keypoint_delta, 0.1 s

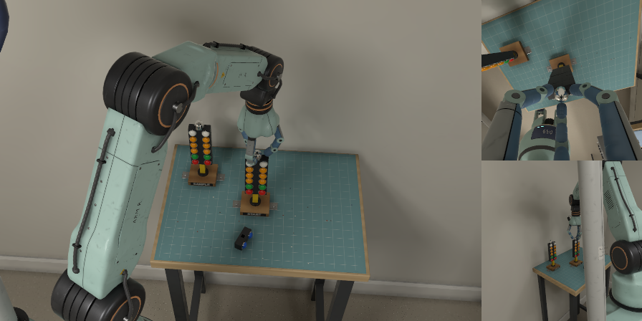R 40 937 850, 0 100 0, 62 0 -78, 31, tips 0 -23 147, 20 12 146, -20 11 147. Base. Camera 1149, 0 75 66, 100 0 0

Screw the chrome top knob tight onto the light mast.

R500500500489500479511500521t500500500i500500500m500500500 B500500500
